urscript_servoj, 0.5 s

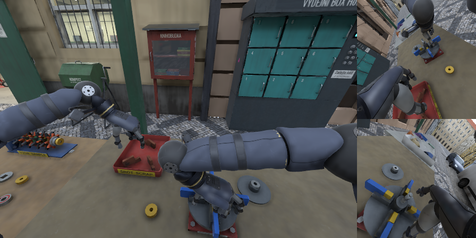R joints 106 -5 -102 99 -77 116 -2, 393 10 927, 2 -6 -100, 19 -98 6, 96, tips 15 -12 123, 23 106 124, 6 106 125, -10 40 66, -22 39 59. L joints 120 78 -106 103 125 -75 -46, 451 330 1011, 0 0 -100, -34 94 -1, 44, tips 15 -6 124, 15 -87 125, 6 -43 74, -10 -40 66, -21 -39 60. Torso joints 603. Base. Camera 136 31 1342, 82 30 -48, 34 -94 0
servoj([1.8518, -0.0809, -1.7781, 1.7218, -1.3447, 2.0168, -0.0279]) # right
rq_move(0) # right
set_thumb([0.015, -0.012, 0.123]) # right
set_index([0.023, 0.106, 0.124]) # right
set_middle([0.006, 0.106, 0.125]) # right
set_ring([-0.010, 0.040, 0.066]) # right
set_little([-0.022, 0.039, 0.059]) # right
servoj([2.0960, 1.3698, -1.8553, 1.8060, 2.1868, -1.3067, -0.8078]) # left
rq_move(138) # left
set_thumb([0.015, -0.006, 0.124]) # left
set_index([0.015, -0.087, 0.125]) # left
set_middle([0.006, -0.043, 0.074]) # left
set_ring([-0.010, -0.040, 0.066]) # left
set_little([-0.021, -0.039, 0.060]) # left
set_torso([0.603])
set_base([0.000, 0.000, 0.0000])

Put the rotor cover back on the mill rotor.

servoj([2.0903, 0.0061, -1.7933, 1.7531, -1.2893, 1.9642, -0.3065]) # right
rq_move(79) # right
set_thumb([0.015, 0.010, 0.124]) # right
set_index([0.023, 0.085, 0.125]) # right
set_middle([0.007, 0.088, 0.125]) # right
set_little([-0.021, 0.039, 0.059]) # right
servoj([2.0963, 1.3688, -1.8552, 1.8069, 2.1862, -1.3062, -0.8060]) # left
set_index([0.015, -0.088, 0.125]) # left
set_little([-0.021, -0.039, 0.059]) # left
set_base([0.000, 0.000, -0.0001])
